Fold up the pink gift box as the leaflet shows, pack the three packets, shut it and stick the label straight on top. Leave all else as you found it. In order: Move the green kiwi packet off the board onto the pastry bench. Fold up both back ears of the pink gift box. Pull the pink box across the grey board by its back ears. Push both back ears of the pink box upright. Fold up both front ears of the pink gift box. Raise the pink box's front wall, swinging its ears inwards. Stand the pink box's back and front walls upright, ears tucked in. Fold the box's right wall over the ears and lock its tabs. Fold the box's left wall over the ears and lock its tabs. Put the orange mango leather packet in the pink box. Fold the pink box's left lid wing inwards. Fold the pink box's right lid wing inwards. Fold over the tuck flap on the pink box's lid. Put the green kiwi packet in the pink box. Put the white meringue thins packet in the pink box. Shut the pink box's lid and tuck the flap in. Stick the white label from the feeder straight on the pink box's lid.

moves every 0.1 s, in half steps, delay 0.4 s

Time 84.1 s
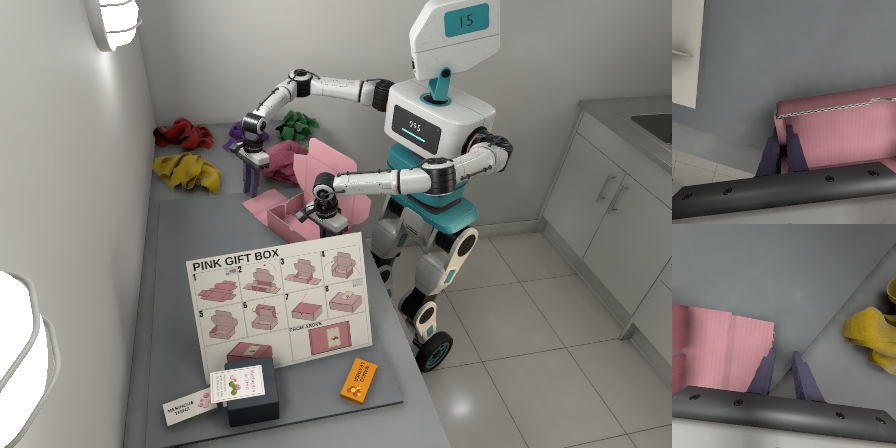C539 R438759603492599491430501571029e477685676 L509759529508599508430500571009e576676515

R521506470473498467500
R526528466480498472500
R533546459489496480500
R550544442499494484500e497518469
R560532430506494489500e493506456
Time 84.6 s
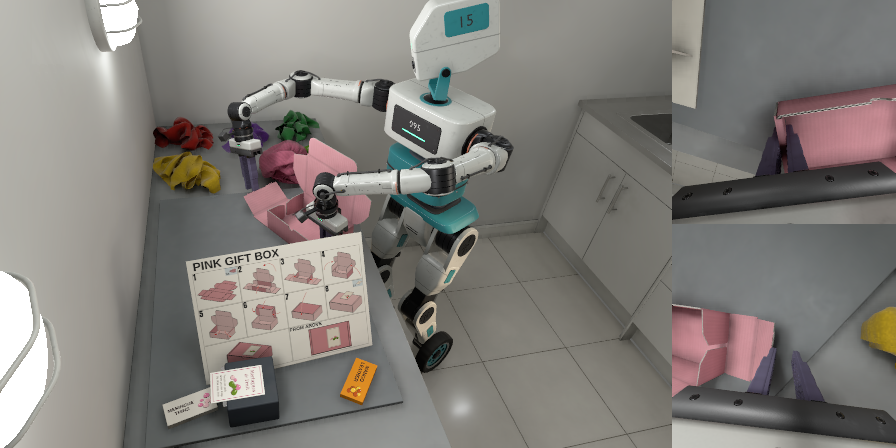C539 R441752600518593468434535567029e477687678 L509759529508599508430500571009e576676515

R531476461506498494500
R524448465501502493500
R532444438507526485500
R538454410510554476500
R539476397504574482500e499482493 L500534506e499514501
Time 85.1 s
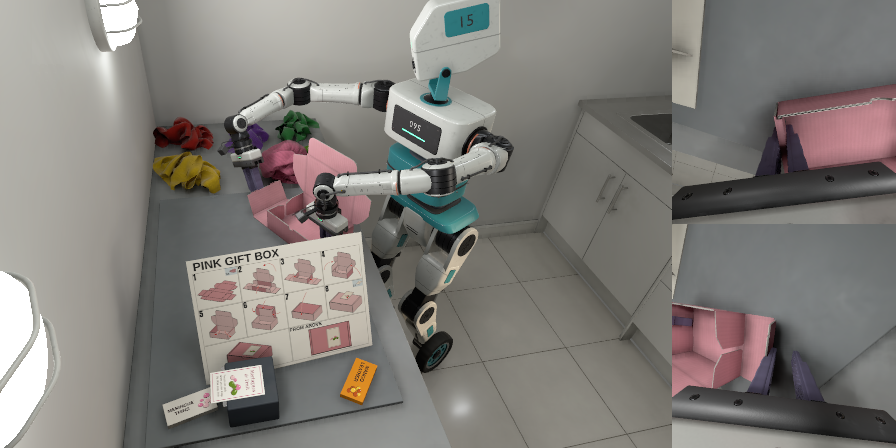C539 R449757592531588464438547563028e477692673 L509759529508599508430500571009e576675515

R526498410500586492500e503482520 Le497512503
R520494441497586497500
R530498456497578497500
R533512465499554496500 L499532507
R526524472500526494500 L499532507
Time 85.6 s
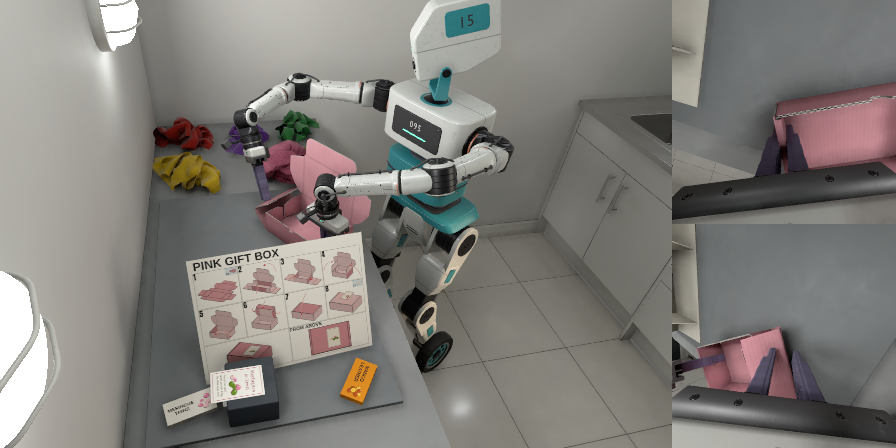C539 R456745575523588458475547585030e476686669 L509759528508599508429500570010e576675515

R513538485503506497500
R503536489500496500500
R499534493501486499500 L500532506
R502540490503476497500
R500540492504480499500
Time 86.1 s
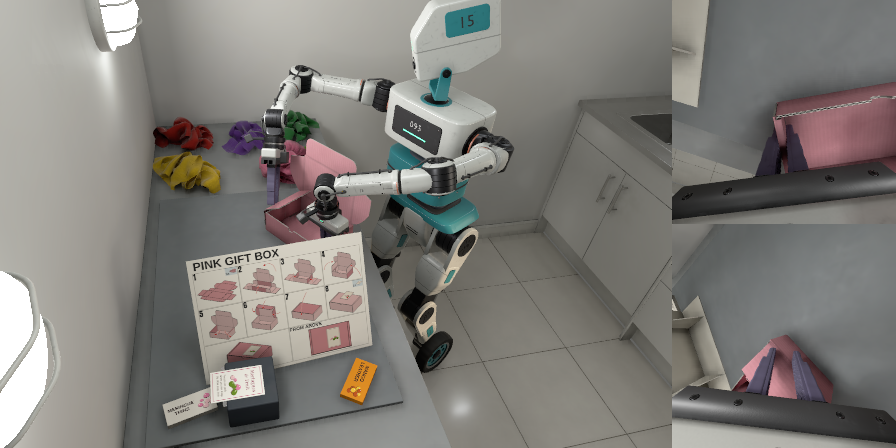C539 R462742567500587450518549585030e477681674 L509759528508599508429500570009e576675515

R500538494
R500536494507498499500
hold
hold
hold
